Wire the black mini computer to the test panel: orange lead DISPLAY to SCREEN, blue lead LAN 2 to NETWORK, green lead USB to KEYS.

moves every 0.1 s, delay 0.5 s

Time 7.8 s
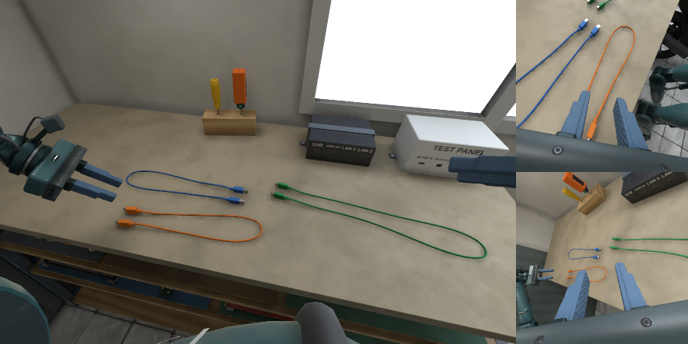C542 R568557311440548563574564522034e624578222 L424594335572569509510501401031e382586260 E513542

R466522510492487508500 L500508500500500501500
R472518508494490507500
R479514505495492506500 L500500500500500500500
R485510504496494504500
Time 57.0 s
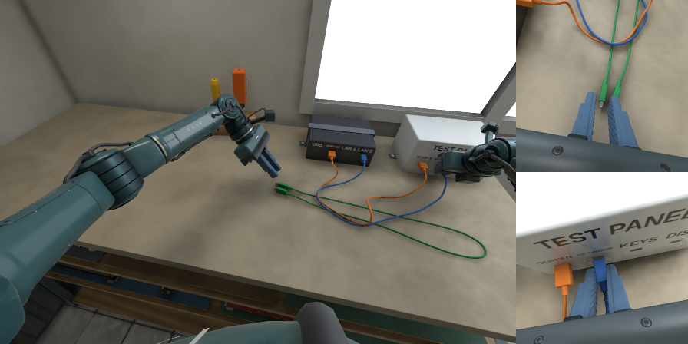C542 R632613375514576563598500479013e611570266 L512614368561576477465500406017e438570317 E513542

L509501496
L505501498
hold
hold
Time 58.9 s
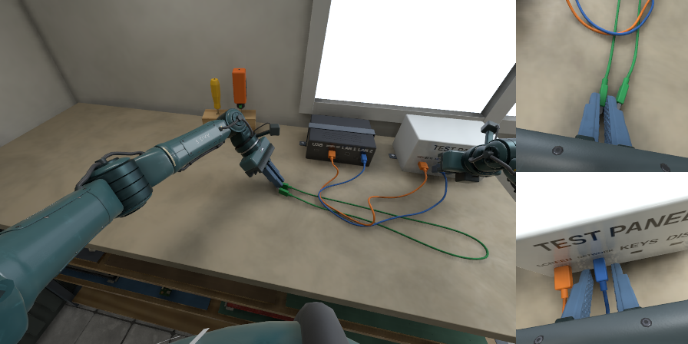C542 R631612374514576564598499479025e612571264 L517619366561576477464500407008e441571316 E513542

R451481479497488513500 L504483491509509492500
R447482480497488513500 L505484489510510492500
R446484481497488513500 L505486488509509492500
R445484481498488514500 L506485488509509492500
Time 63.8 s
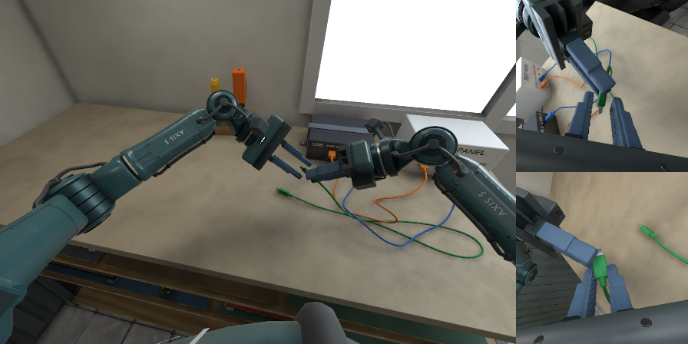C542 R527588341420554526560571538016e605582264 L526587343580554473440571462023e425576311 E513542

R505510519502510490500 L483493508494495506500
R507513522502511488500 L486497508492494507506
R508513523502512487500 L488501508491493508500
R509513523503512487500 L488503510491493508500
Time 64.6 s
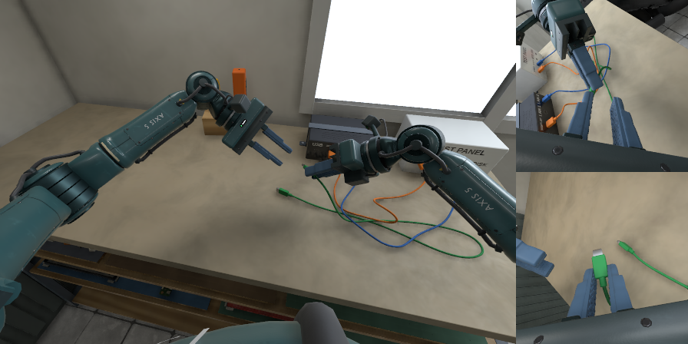C542 R531594351436566540577557528016e604579268 L514581348577559475438559449029e419570312 E513542

R509512522502512487500 L491507510492493508500
R509512522502512487500 L491508510491493508500
R508512522503512487500 L491508510491493507500
R509511522503512486500 L492508510492493507500
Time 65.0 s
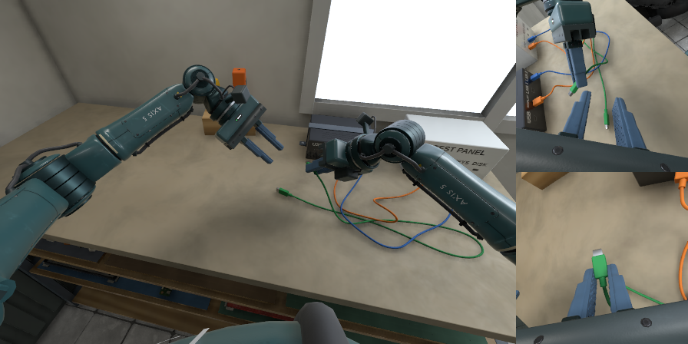C542 R534599360458574552590541515016e600577273 L509584352572565475437545436029e419567314 E513542

R509511521503513486500 L492509510492493508500
R509510520503512488500 L492509510492493508500
R508510519503511489500 L492509510491493508500
R507510518502509490500 L493508509492494508500
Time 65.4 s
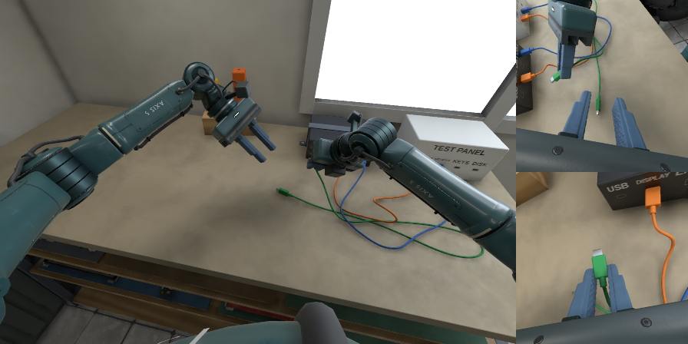C542 R538604370481578560597523500016e594575279 L505587357567569474440529425029e421565315 E513542

R505510517501505494500e484491511 L494507508493495507500
R505509516501502497500e489489510 L495506506495495505500
R504508514 L497505505496496504500
R502506509 L498503503
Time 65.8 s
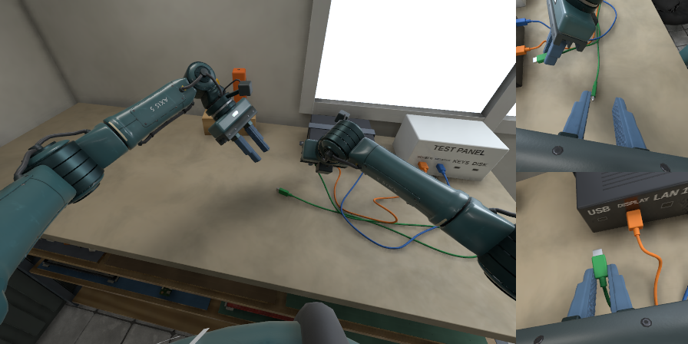C542 R542608378506577564598506484016e584573284 L502591361562573471446513417029e424563317 E513542

L499501501499499501500
hold
R500500500
hold
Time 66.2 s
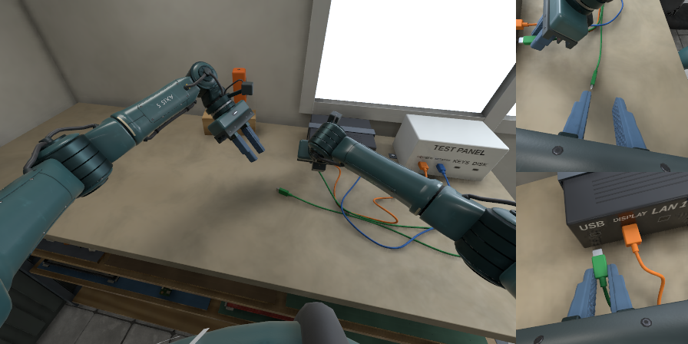C542 R544612385514575564598500478016e579570288 L500593364558576469451501413029e427561318 E513542

R501500502500501500500
R501500506
R502500509499501500500
R502500509
R502500508500501500500
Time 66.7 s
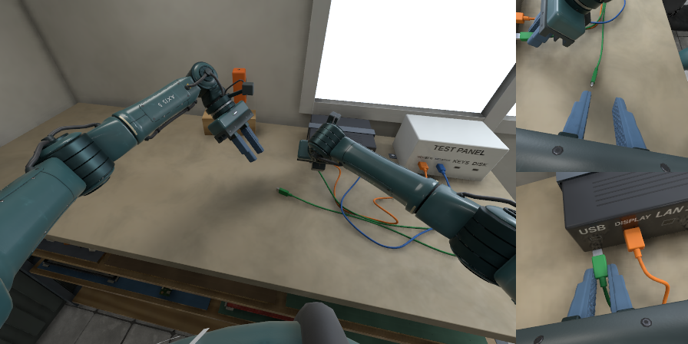C542 R544613386514575564598500479016e578570288 L500593364557576469452500412029e428561318 E513542

R502500508
R501500506
R501500504
hold
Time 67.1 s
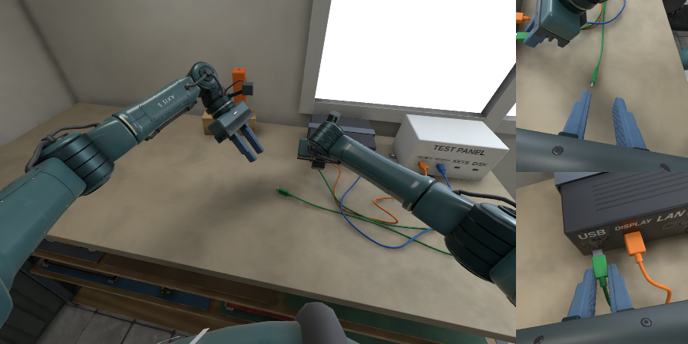C542 R544613388515576563597500477016e575569290 L500593364557576469452500412029e428561318 E513542

hold
R502500505
R502500508
R502500509
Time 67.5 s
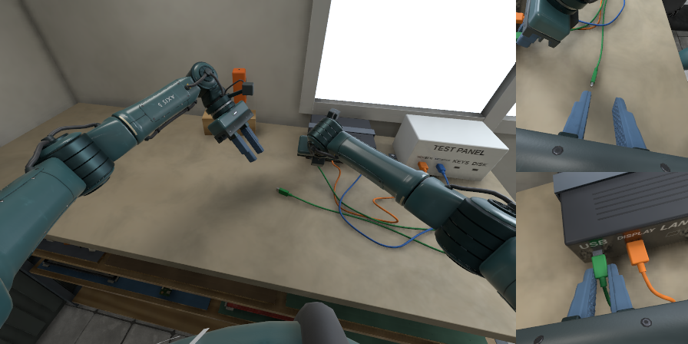C542 R545613391515576563597500477016e573568291 L500593364557576469452500412029e428561318 E513542

R503500510
R502500508
hold
R501500503
R501500499
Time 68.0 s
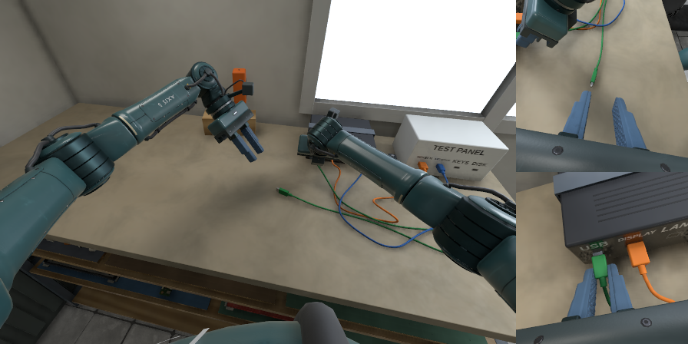C542 R545613392515576563597500477016e571568292 L500593364557576469452500412029e428561319 E513542

hold
R500500499
hold
hold
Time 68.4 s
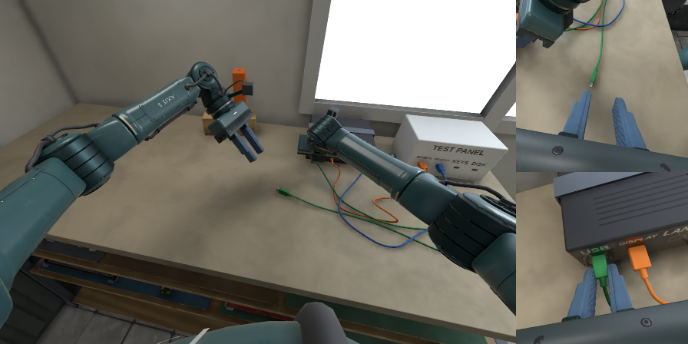C542 R545613393515577563597500477016e571567292 L500593364557576469452500412029e428561319 E513542

hold
R500500499500500500512 L500500500
hold
hold
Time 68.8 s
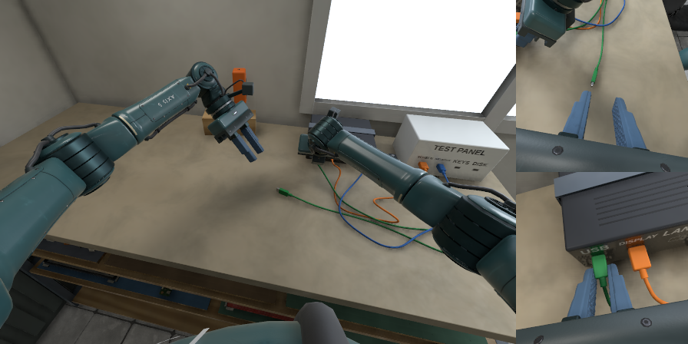C542 R545613392515576564597500477016e572568291 L500593364557576469452500412029e428561318 E513542

hold
R500499499
R499492493 L504503499
R497484486500499501500 L508506498
R495479480499496505500 L513509497
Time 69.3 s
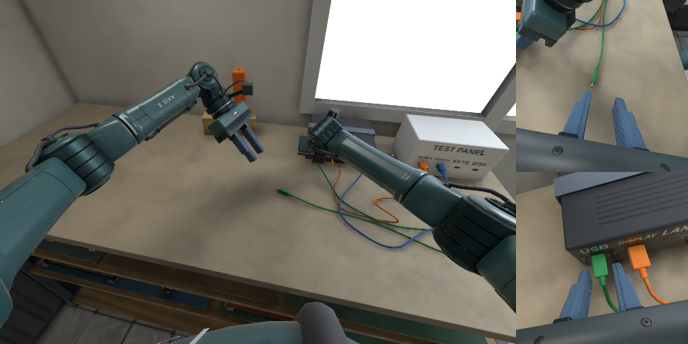C542 R545613392515576564597500477028e572568291 L500593364557576469452500412029e428561318 E513542

R494479476498492509503 L516511497
R495481474498489512500 L518513496
R495482472498487513500 L519514496
R495483471497487514500 L519515496
R496484471497487515500 L516515497
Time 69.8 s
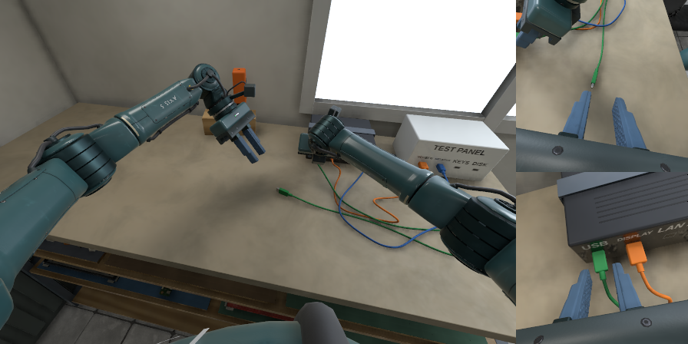C542 R544609388514576564598501478028e579568289 L502595364557576469452500412029e429562318 E513542

R496485471497487515500 L513516497500501501500
R496484470497486515500 L509515498
R496484470497486514500 L504512499500500500500
R497484469498487514500 L501509500
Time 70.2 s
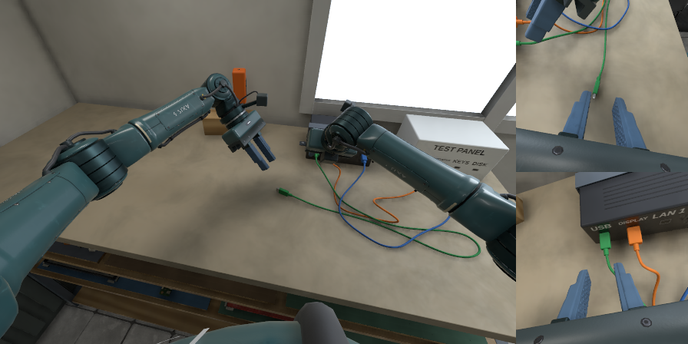C542 R542600377491578562598517494031e593569282 L509600362557576469452500412029e434565318 E513542

R497485469498487515500 L500505500
R497484469497486515500
R497484469497486514500
R497484469497487514500
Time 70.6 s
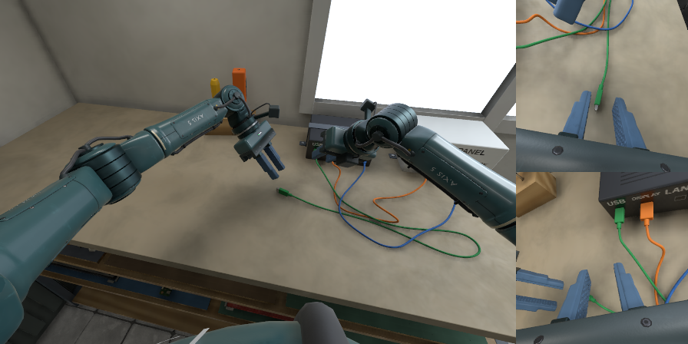C542 R540594365464575555592537511031e603571274 L514607361556576468451500413029e438567318 E513542

R499485472498488513500
R499487476498490511500
R499491481498492509500
R499494487499494506500
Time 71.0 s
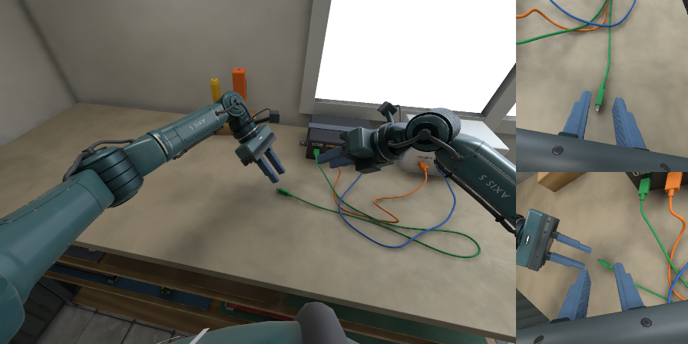C542 R539587352440567543579555526031e610573265 L514609361557576469452500412029e438567318 E513542

R500496493
hold
hold
hold
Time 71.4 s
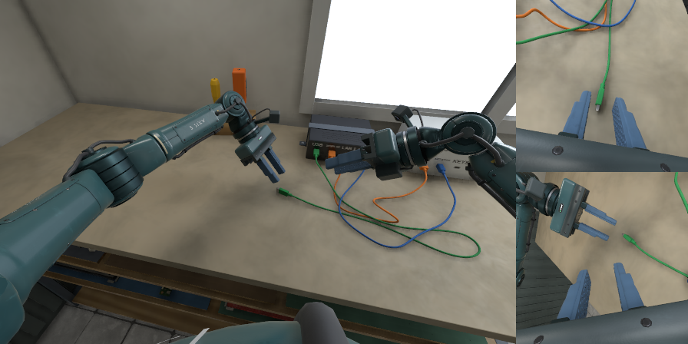C542 R538581340423556531564568535031e613575260 L514608361557576469452500412029e438567318 E513542

hold
hold
R500501500
hold
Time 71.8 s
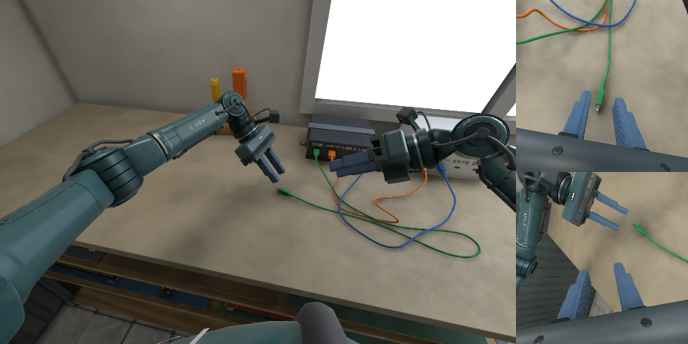C542 R538580338420553528560571537031e613576259 L514608361557576469452500412029e438567318 E513542

R500501500
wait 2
L502507499500501500500
L504515498500503500500
L504521497500504500500
L503520498500504500500
L501518498
L500515499
L500512500
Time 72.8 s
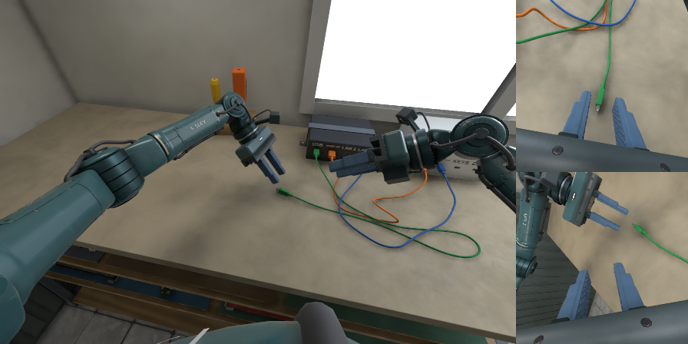C542 R538580338420553528560571537031e613576259 L515611361556576468450500413029e440568318 E513542

L501507501
L500504500
hold
hold
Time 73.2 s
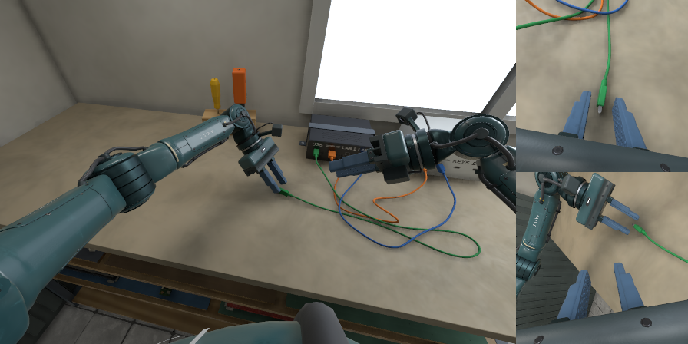C542 R538580338420553528560571537031e613576259 L516619360555576465447500415029e443570317 E513542

hold
L500500500500500500471
hold
hold
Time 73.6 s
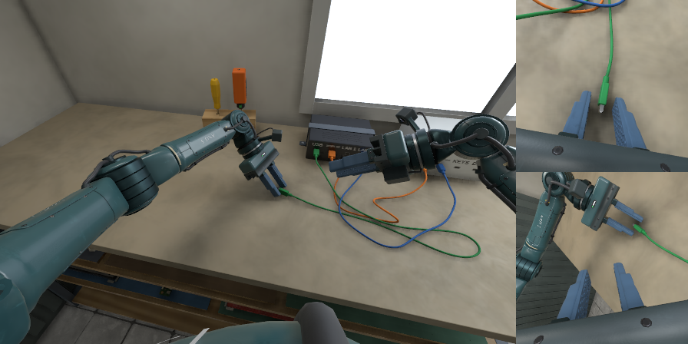C542 R538580338420553528560571537031e613576259 L516621360555576466447500415029e444571317 E513542

hold
hold
hold
R500500501499500501500 L500498500
R501500501498498502500 L500489500
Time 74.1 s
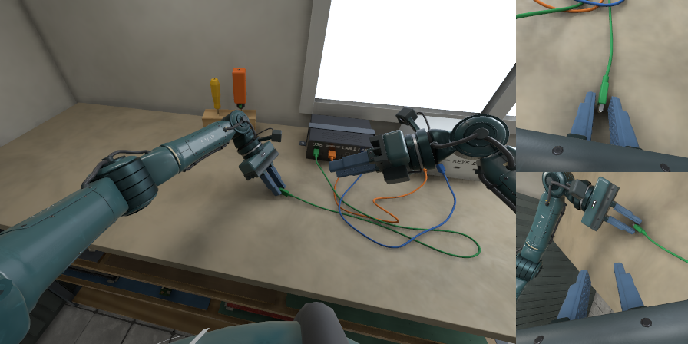C542 R538580338420553528560571537031e613576259 L516621360555576466447500415009e444571317 E513542

R503500502497496503500 L501478500501500499500
R505499504496494505500 L504469497506502496500
R507499505495492506500 L507465492510505492500
R507499506495491507500 L509464486513506490500
R506500507495491507500 L511465482514506489500
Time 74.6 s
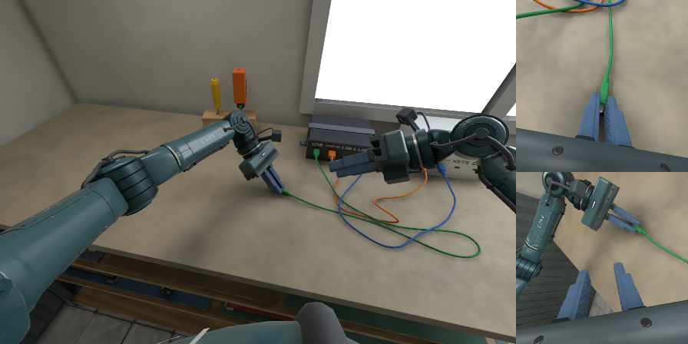C542 R538580338420553527559571537031e613576259 L516620360555576466447500415008e443570317 E513542

R503502507494491507500 L513466480514507489500
R500503506494491507500 L513467480514507489500
R493504503495493505500 L513471481513506490500
R488505500497495503500 L511475482511505491500
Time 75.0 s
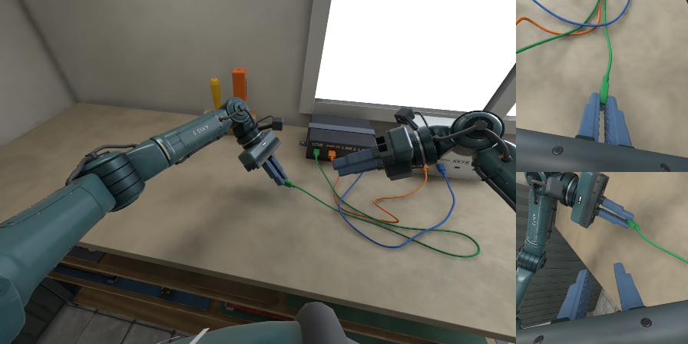C542 R541580340414548516550578538031e610576263 L518607358559575471444512418008e434569317 E513542

R486505499499497502500 L508481486508504493500
R488505500 L506487491505503496500
R493503500 L503493495502501498500
R497501500 L502497498501500499500
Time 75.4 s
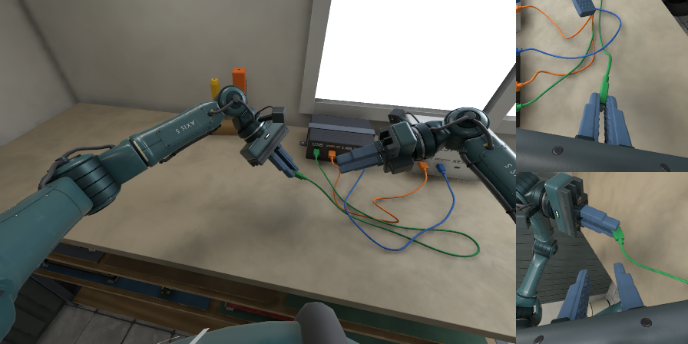C542 R542581342408539501537585537031e604576270 L523594349568570480441538429008e426570315 E513542

L500500500
hold
hold
hold
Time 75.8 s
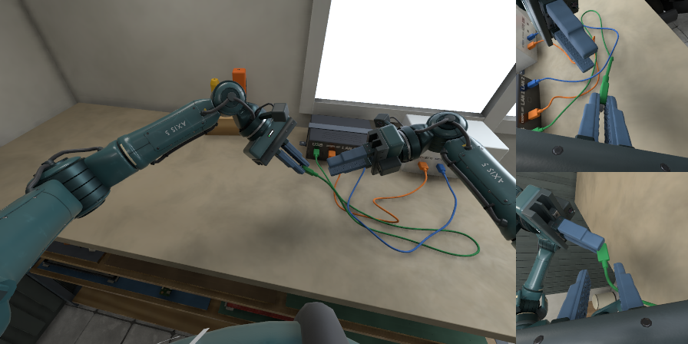C542 R536583342407537497533587537031e601578271 L526586344573566484441550436008e424570314 E513542

R493502501
R486504501500499500500
R483506500500498500500
R484506500500498500500
R488505500
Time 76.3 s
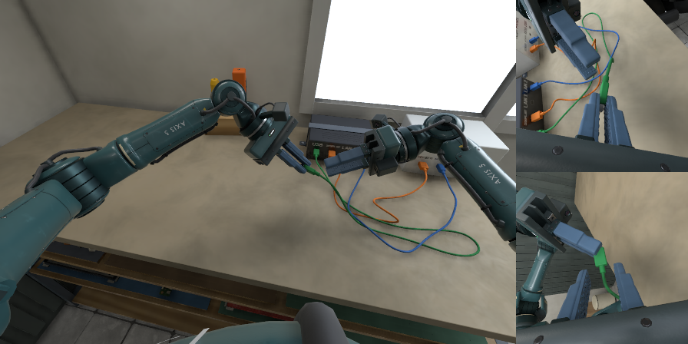C542 R536583342407537497533587537031e601578272 L526586344573566484441550436008e424570314 E513542

R491503499
R496502499
hold
hold
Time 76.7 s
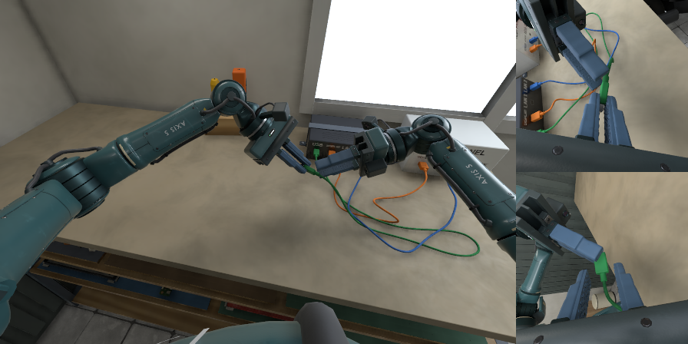C542 R530585342407537495533587537031e598579273 L526586344573566484441550436008e424570314 E513542

R500500500500500500469
hold
hold
hold
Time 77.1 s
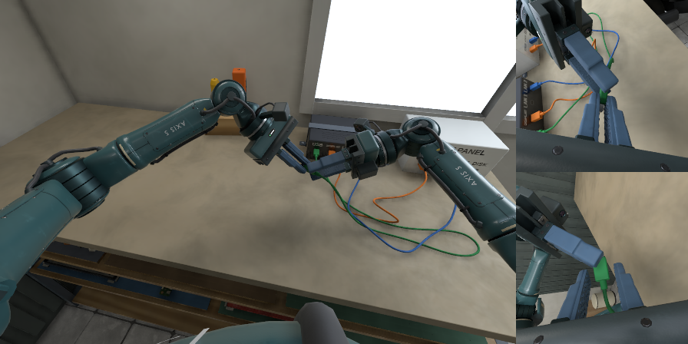C542 R528586342407537494533587538031e597579274 L526586344573566484441550436008e424570314 E513542

hold
hold
hold
hold
L500500500500500500515
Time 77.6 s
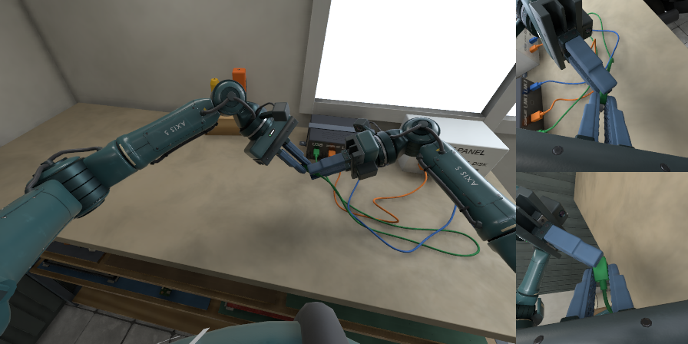C542 R528586342407537494533587537016e597579274 L526586344573566484441550436008e424570314 E513542

hold
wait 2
L498498500
L493494501
R506499501501502498500 L487488503
